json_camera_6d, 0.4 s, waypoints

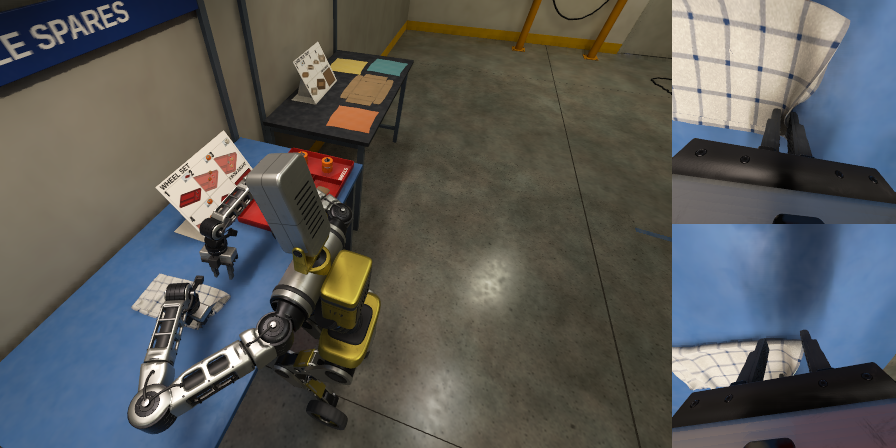R -402 181 1109, -5 79 61, 99 13 -9, 45. L -455 324 1045, -4 60 80, 93 31 -18, 11. Base. Camera 1005, 0 -68 -74
{"right": {"position": [-0.402, 0.181, 1.109], "rotation": [0.152, -0.595, 0.789, 0.987, 0.130, -0.092], "gripper": 0.045}, "left": {"position": [-0.455, 0.324, 1.045], "rotation": [0.361, -0.737, 0.571, 0.931, 0.315, -0.183], "gripper": 0.011}, "base": [0.000, 0.000, 0.000]}

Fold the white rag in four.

{"right": {"position": [-0.396, 0.211, 1.094], "rotation": [0.232, -0.649, 0.725, 0.971, 0.201, -0.131], "gripper": 0.045}, "left": {"position": [-0.455, 0.323, 1.040], "rotation": [0.361, -0.816, 0.452, 0.933, 0.314, -0.179], "gripper": 0.006}, "base": [0.000, 0.000, 0.000]}
